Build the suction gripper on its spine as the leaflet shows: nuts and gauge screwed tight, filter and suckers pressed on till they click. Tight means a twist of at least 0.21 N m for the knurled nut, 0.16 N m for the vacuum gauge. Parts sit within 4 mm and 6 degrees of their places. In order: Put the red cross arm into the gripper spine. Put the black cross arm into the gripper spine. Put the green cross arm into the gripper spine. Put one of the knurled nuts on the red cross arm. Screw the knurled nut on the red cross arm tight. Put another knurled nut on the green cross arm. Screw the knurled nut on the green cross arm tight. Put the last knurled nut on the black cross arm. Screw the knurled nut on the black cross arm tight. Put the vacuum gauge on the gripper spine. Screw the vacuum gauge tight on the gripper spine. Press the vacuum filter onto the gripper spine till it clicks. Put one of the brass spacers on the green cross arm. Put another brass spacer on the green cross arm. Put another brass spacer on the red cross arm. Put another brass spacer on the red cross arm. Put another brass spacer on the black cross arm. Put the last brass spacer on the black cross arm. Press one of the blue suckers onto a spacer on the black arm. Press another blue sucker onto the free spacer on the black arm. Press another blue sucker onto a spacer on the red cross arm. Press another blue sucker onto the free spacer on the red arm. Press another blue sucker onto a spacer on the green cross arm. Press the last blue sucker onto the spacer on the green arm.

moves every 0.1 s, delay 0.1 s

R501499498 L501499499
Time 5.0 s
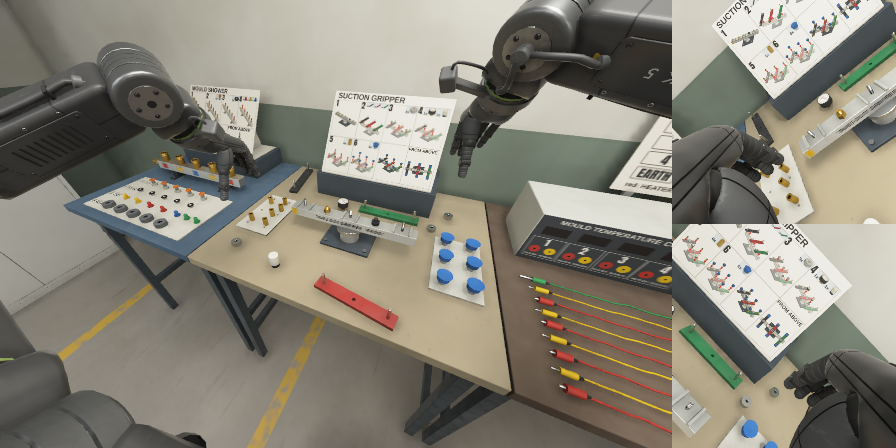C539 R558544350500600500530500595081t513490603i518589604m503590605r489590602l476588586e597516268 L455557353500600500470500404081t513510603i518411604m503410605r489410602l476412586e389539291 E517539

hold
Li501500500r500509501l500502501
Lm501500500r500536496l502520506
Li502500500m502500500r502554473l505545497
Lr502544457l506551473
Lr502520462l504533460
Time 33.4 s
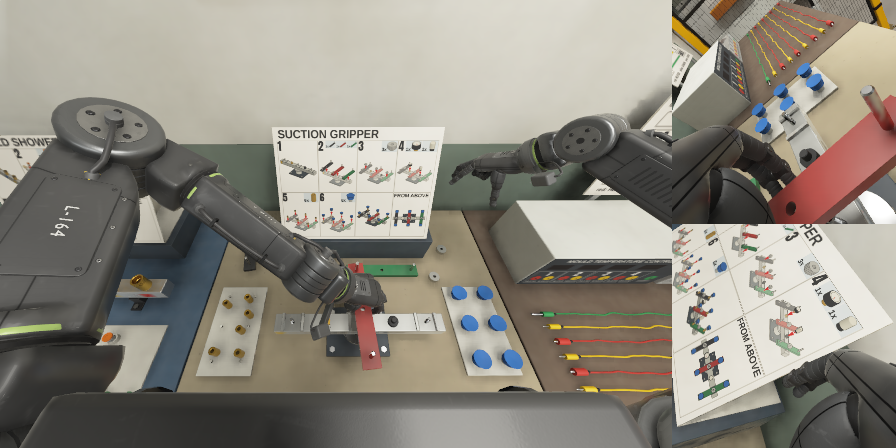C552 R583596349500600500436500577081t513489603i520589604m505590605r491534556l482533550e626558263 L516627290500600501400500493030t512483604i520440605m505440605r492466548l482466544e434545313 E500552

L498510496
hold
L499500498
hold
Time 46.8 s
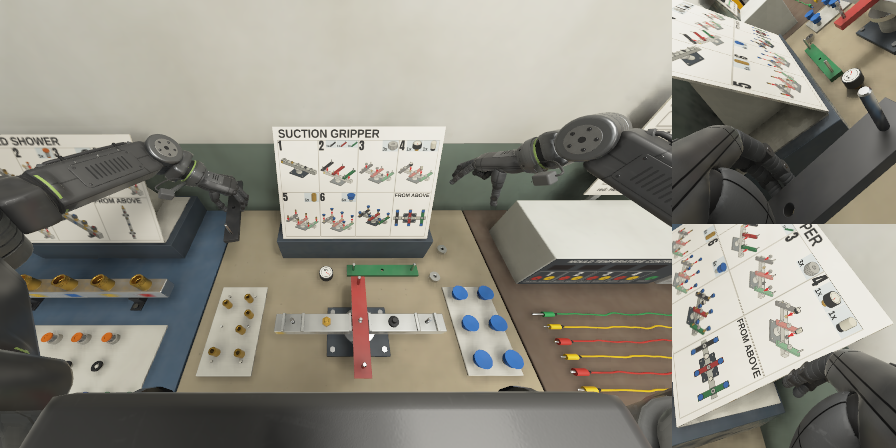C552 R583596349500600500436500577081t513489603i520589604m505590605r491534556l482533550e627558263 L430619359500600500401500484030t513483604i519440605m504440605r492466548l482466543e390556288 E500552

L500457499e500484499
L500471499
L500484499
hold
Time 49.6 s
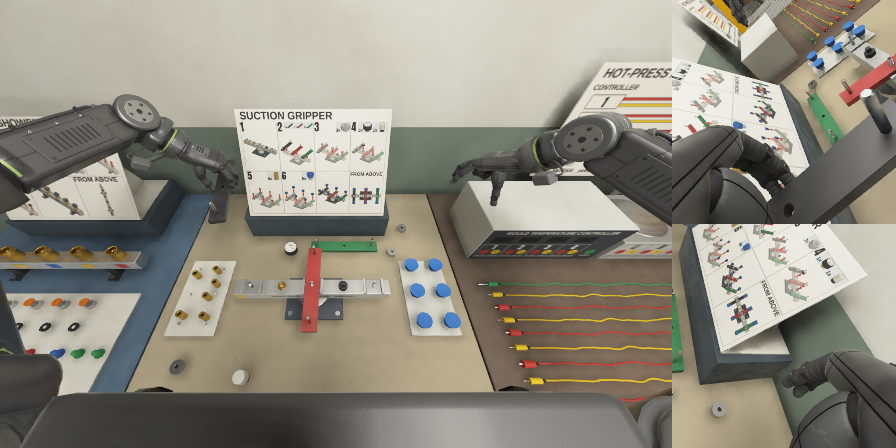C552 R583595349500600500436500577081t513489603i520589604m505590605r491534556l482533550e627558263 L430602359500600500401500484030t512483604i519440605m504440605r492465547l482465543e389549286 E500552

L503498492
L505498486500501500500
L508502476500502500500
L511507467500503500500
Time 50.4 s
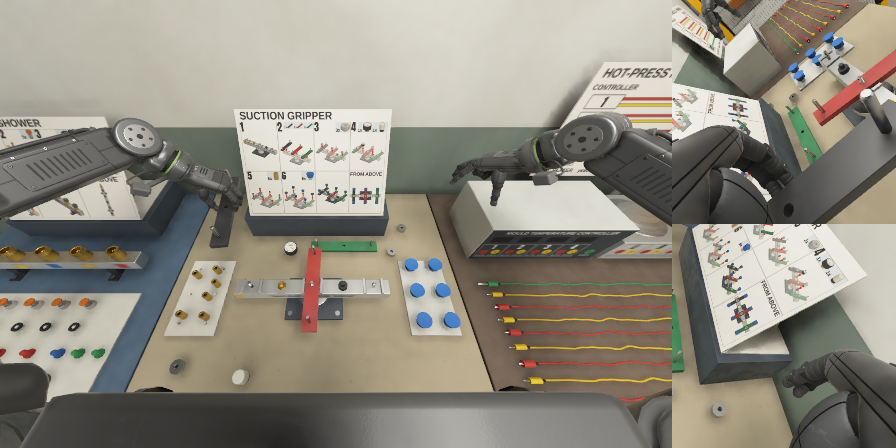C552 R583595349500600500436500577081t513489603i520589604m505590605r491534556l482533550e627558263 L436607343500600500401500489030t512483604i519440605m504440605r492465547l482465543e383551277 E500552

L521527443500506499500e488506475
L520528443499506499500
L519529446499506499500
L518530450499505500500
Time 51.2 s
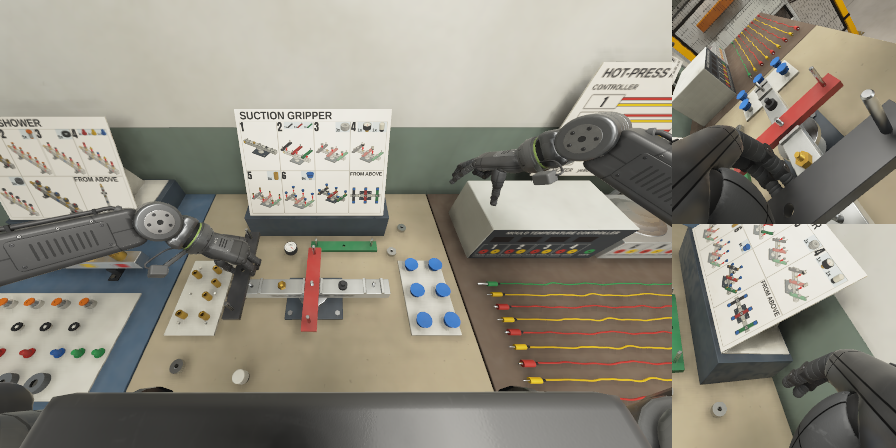C552 R583595349500600500436500577081t513489603i520589604m505590605r491534556l482533550e627558264 L447626312499600501400499500030t511483604i519440605m504440605r492465547l482465543e376556264 E500552

L501512495
hold
hold
L500499499
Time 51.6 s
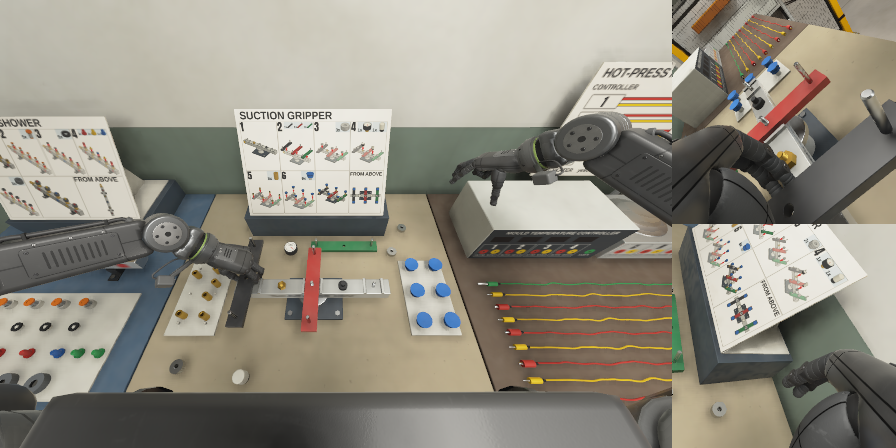C552 R583595349500600500436500577081t513489603i520589604m505590605r491534556l482533550e627558263 L448631310499600500400499501030t511483604i519440605m504440605r492465547l482465543e377558264 E500552

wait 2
L500500499499499499500
L500502499498498498500
L500504498498497497500
L500505498
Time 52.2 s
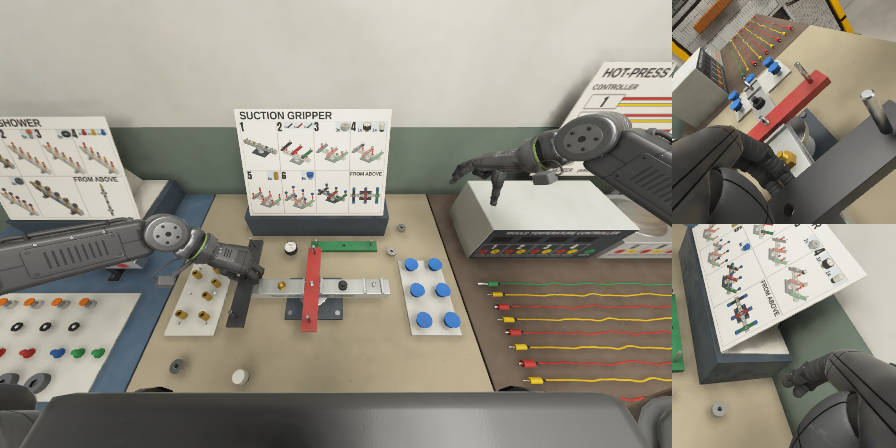C552 R583595349500600500436500577081t513489603i520589604m505590605r491534556l482533550e627558263 L448631310500600499400500500030t511483604i519440605m504440605r492465547l482465543e377558265 E500552

L500506498
L500506499
L500506499
L500505499
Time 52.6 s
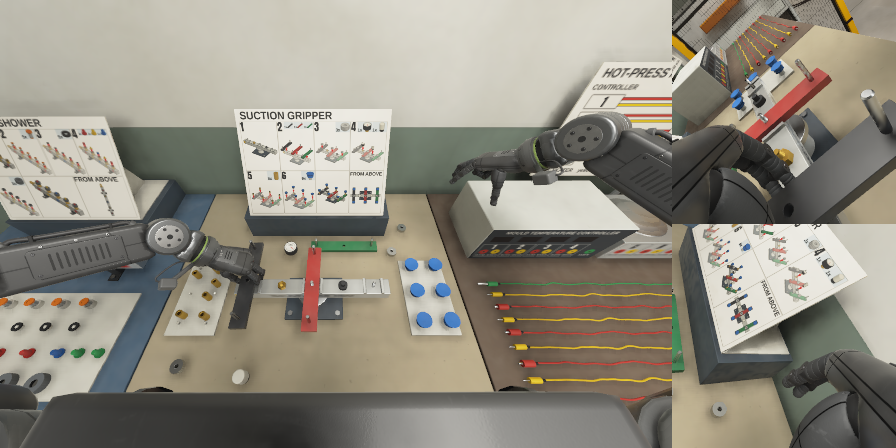C552 R583595349500600500436500577081t513489603i520589604m505590605r491534556l482533550e627558263 L448634310502600498400502498030t511483604i519440605m504440605r492465547l482465543e377559265 E500552

L500505499
L500505499
L500505499
L500505499
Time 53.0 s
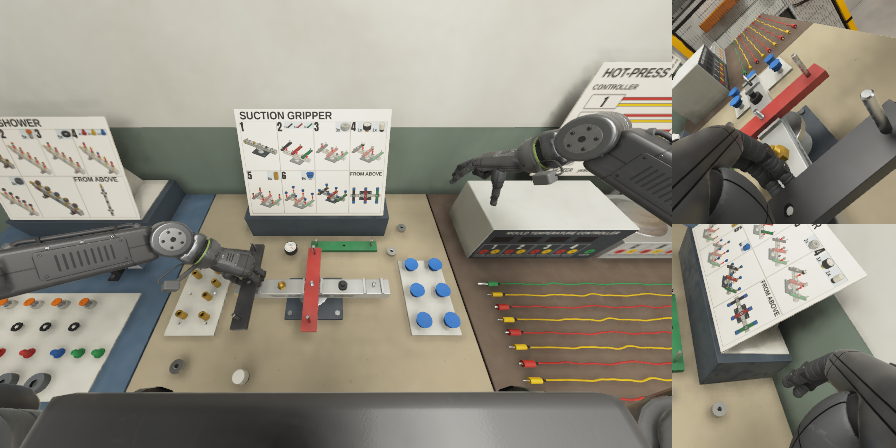C552 R583595349500600500436500577081t513489603i520589604m505590605r491534556l482533550e627558263 L448636310502600498400502498030t511483604i519440605m504440605r492465547l482465543e377560266 E500552

L500505499
L500505499
L500505499
hold
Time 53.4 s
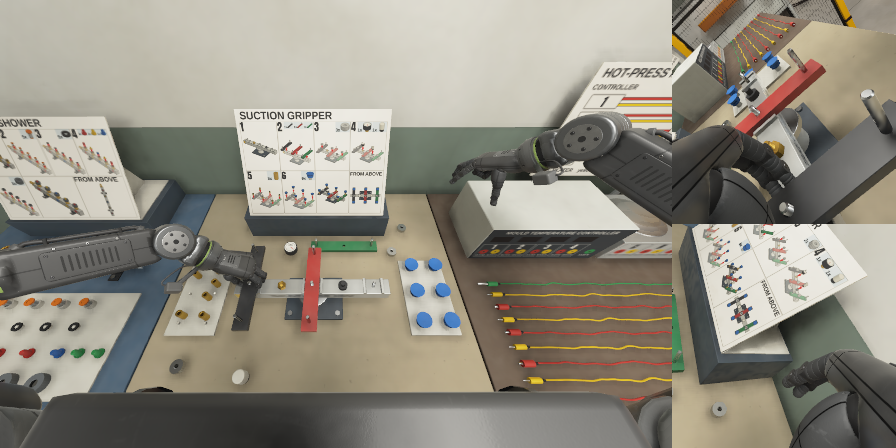C552 R583595349500600500436500577081t513489603i520589604m505590605r491534556l482533550e627558263 L448638310502600498400502498030t511483604i519440605m504440605r492465547l482465543e378560266 E500552

L500499499
hold
hold
hold
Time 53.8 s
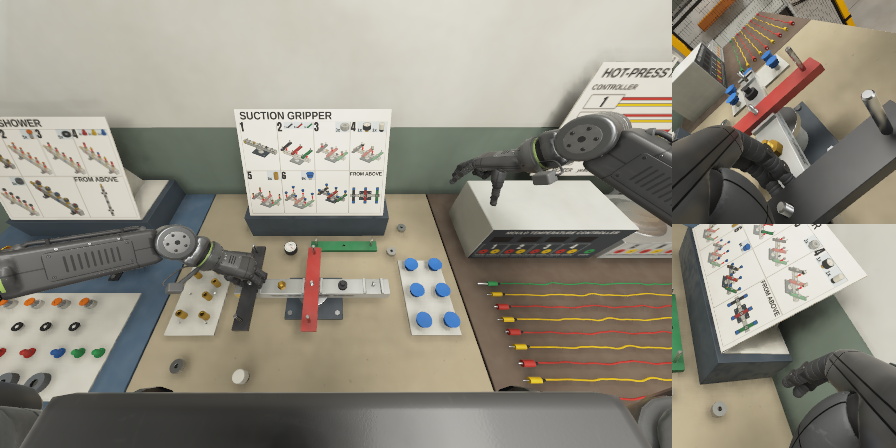C552 R583595349500600500436500577081t513489603i520589604m505590605r491534556l482533550e627558264 L448639310502600498400502498030t511483604i519440605m504440605r492465547l482465543e378561267 E500552

hold
hold
L500498499t502473492i499515496m500514496r500499500
Lt501487497i500507498m500506498
Lt500501500i500499500m500500499r500501500
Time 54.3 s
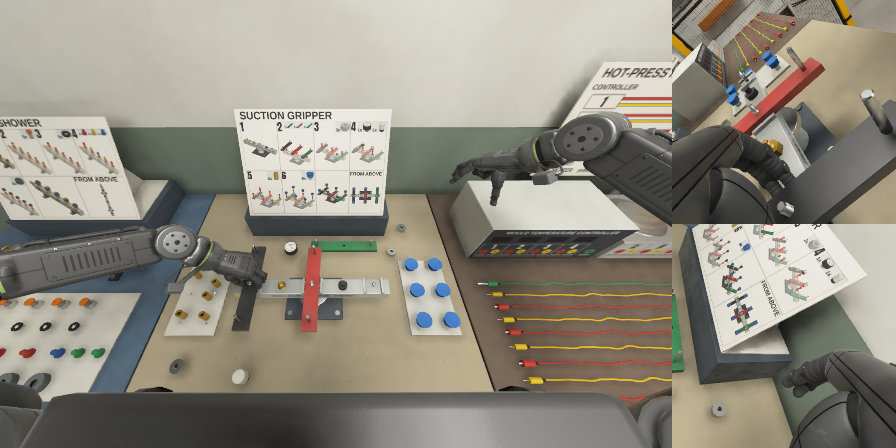C552 R583595349500600500436500577081t513489603i520589604m505590605r491534556l482533550e627558264 L448638310502600498400502498030t511483604i519440605m505440606r492465547l482465543e378561267 E500552

Lm500499500r500501500
Lt500501500i499498500m500498500
Lt500501500i500498500m500498500
Lt500503500i500496500m500496500
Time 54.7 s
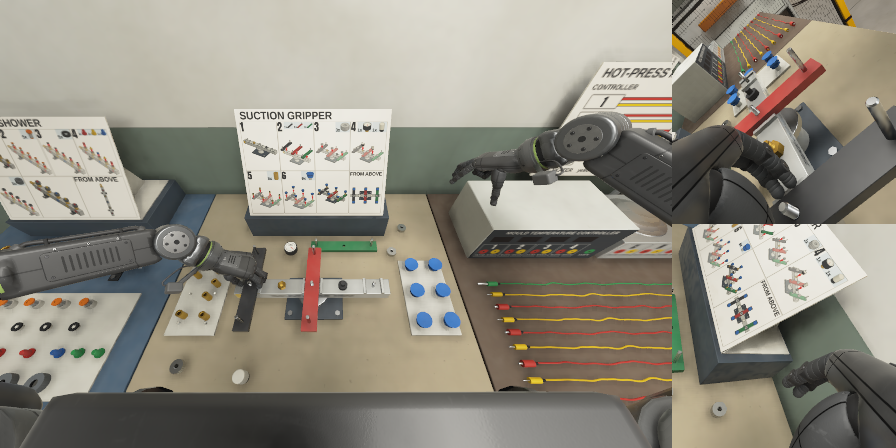C552 R583595349500600500436500577081t513489603i520589604m505590605r491534556l482533550e627558264 L448638310502600498400502498035t511485604i519438605m505438606r492465547l482465543e378560266 E500552

L500499499t501505500i500495500m500495500r500501502l500501503
L500493499t501503500i501496500r500501505
L500484499r500501504l500502505
L503474501500497500500l500500503
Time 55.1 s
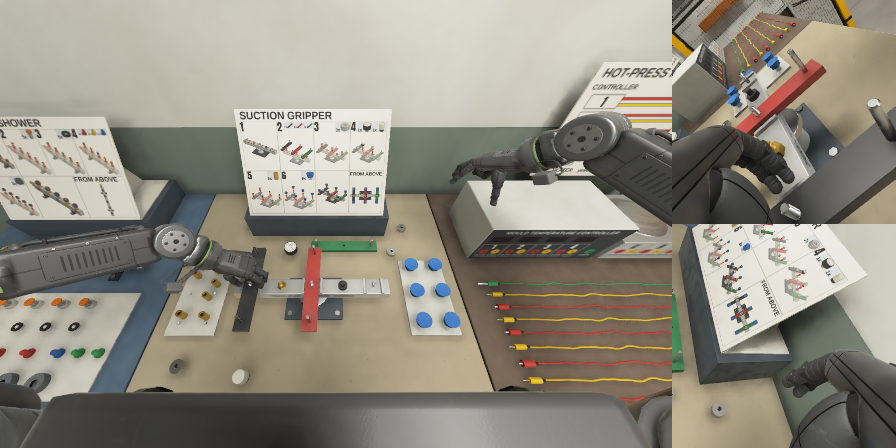C552 R583595349500600500436500577081t513489603i520589604m505590605r491534556l482533550e627558263 L448637310502600498400502498043t512489605i519434605m505433606r492466550l482466545e377560266 E500552

L508467504500493500500r499499503l500500502
L519468513500487500500l500500501
L530474521500482501500r500499503l500500501
L539483527500479501500r500500502
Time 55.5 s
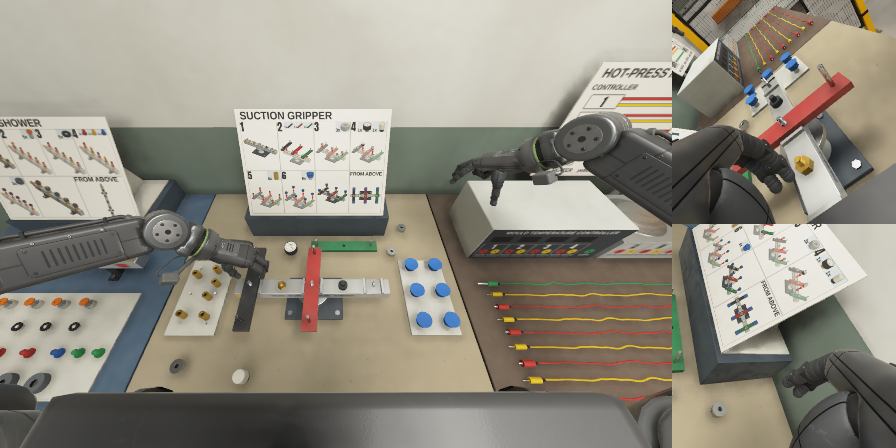C552 R583595349500600500436500577081t513489603i520589604m505590605r491534556l482533550e627558264 L452627313502600498401502489044t512489604i520433605m505433606r491466554l481466548e377558265 E500552

L542489530500477500500m501500500l501500501e519491541
L542494529500476500500t500499500
L540496528501476500500
L539497526501476500500
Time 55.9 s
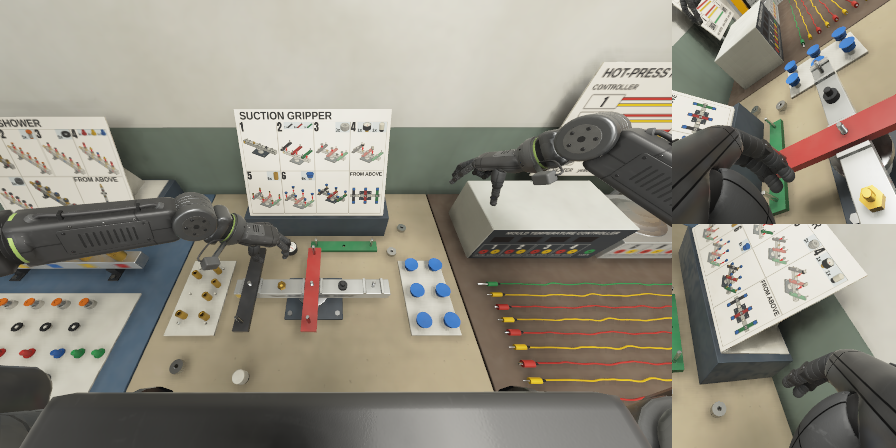C552 R583595349500600500436500577081t513489603i520589604m505590605r491534556l482533550e627558263 L465624322501600498407500464043t512489604i520433605m506433606r491466555l482466549e382555277 E500552

L539498526501476500500l500501501
L538498526501476499500
L538499526501476499500
L537498526501475500500
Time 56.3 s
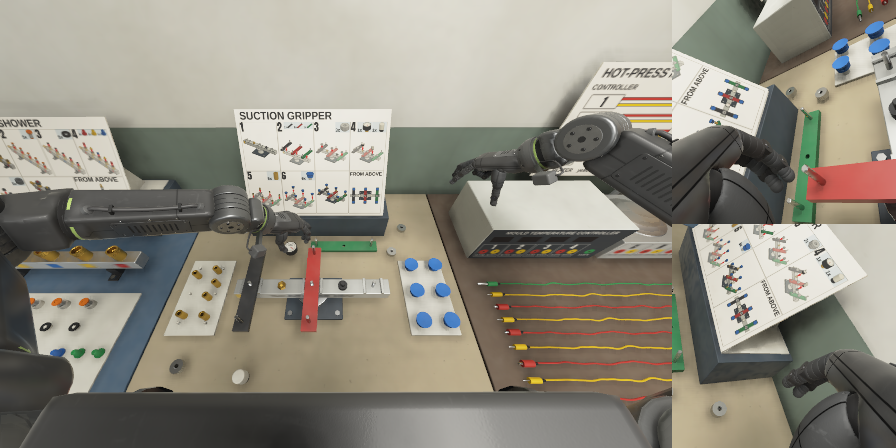C552 R583595349500600500436500577081t513489603i520589604m505590605r491534556l482533550e627558263 L478623331501600498420500440043t512489604i520433605m506433606r491466555l482467550e391556289 E500552

L537499526501475500500
L537500525501475500500
L537501525502476500500
L537505526501476501500e547513528
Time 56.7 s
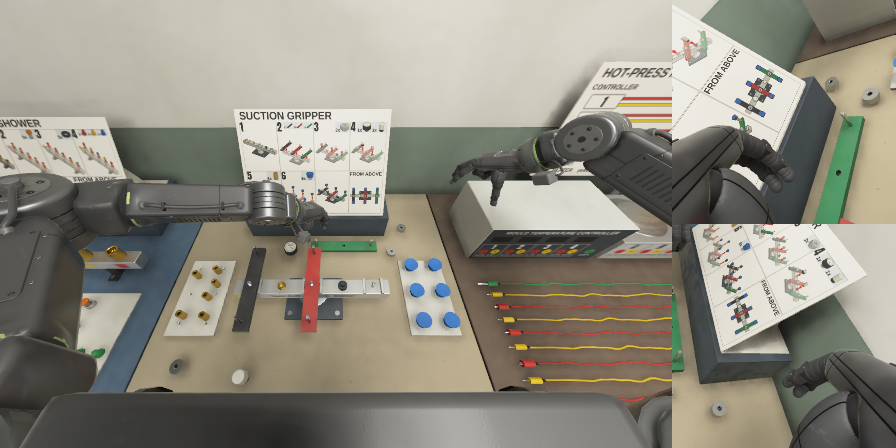C552 R583595349500600500436500577081t513489603i520589604m505590605r491534556l482533550e627558263 L490623340501600498440499420043t512489604i520433605m506433606r491466555l482467550e403561300 E500552

L536510525501476501500e551513526
L535517524501476501500e552516522
L532525522501476501500e552521517
L526534518501476501500e549527511
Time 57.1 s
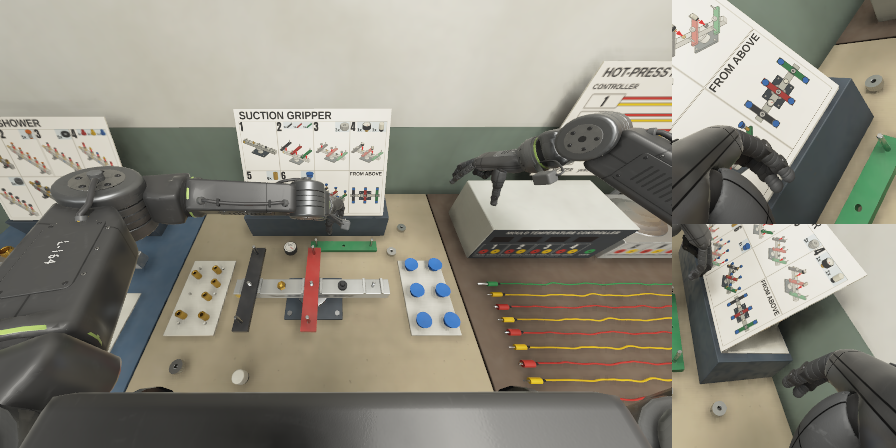C552 R583595349500600500436500577081t513489603i520589604m505590605r491534556l482533550e627558263 L502627349501600499464499407043t512489604i520433605m506433606r491466555l482467550e419565309 E500552

L519541513501477501500e544529506
L511544507501479500500
L505542503501482500500
L500535500501487500500
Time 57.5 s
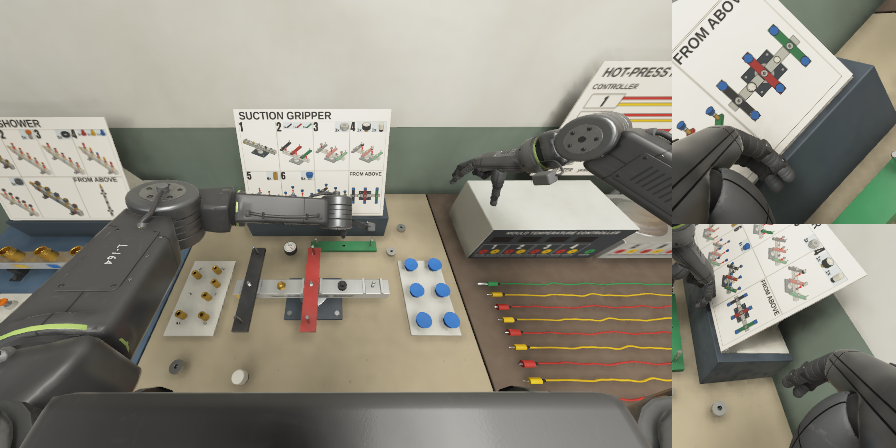C552 R583595349500600500436500577081t513489603i520589604m505590605r491534556l482533550e626558263 L509640353500600499489499401043t512489604i520433605m506433606r491466555l482467550e433574311 E500552

L498527499501491501500
L498518500m499495500
Lm499494500
L497508503m499494500
